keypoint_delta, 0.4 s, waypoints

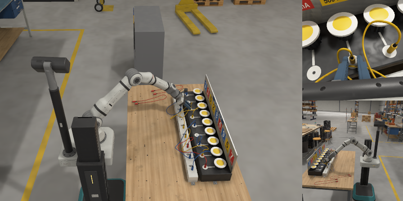R 319 1380 1690, 70 70 -11, -15 0 -99, 18. Base. Camera 1480, 1 62 79, 100 -1 0

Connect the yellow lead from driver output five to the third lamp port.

R439421518480519520478519492
